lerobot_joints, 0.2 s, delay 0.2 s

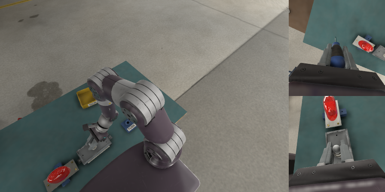R joints -9 34 59 83 95 47 5, 355 25 85, -1 74 -68, 100 0 0, 23. L joints 45 12 28 101 5 37 148, 325 441 256, 5 -2 -100, 30 -95 3, 30. Torso joints 873. Base. Camera -3 -46 858, 43 -38 -82, -66 -75 0
{"right_j1.pos": -9.4, "right_j2.pos": 34.1, "right_j3.pos": 58.8, "right_j4.pos": 83.2, "right_j5.pos": 95.5, "right_j6.pos": 47.0, "right_j7.pos": 5.3, "right_grip.pos": 24, "left_j1.pos": 45.4, "left_j2.pos": 12.3, "left_j3.pos": 27.9, "left_j4.pos": 101.5, "left_j5.pos": 4.7, "left_j6.pos": 37.0, "left_j7.pos": 148.1, "left_grip.pos": 32, "t1.pos": 872.9, "forward.pos": 0.0, "left.pos": 0.0, "turn_left.pos": 0.0}

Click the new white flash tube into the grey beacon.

{"right_j1.pos": -9.4, "right_j2.pos": 36.6, "right_j3.pos": 59.3, "right_j4.pos": 81.0, "right_j5.pos": 96.3, "right_j6.pos": 47.0, "right_j7.pos": 4.2, "right_grip.pos": 1, "left_j1.pos": 45.4, "left_j2.pos": 12.2, "left_j3.pos": 27.8, "left_j4.pos": 101.5, "left_j5.pos": 4.7, "left_j6.pos": 37.0, "left_j7.pos": 148.1, "left_grip.pos": 22, "t1.pos": 872.9, "forward.pos": 0.0, "left.pos": 0.1, "turn_left.pos": 0.0}
